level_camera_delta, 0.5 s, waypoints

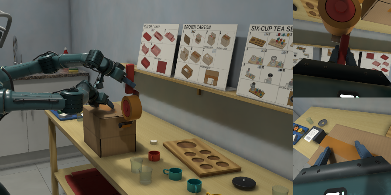R -210 408 1681, 36 57 74, 90 0 -44, 78. L -65 256 1454, 68 57 46, -49 -11 86, 22. Base. Camera 616, 0 21 98, 100 -1 0

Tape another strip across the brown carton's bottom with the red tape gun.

R500511500497500501500 L502516498505500503478 B500500500
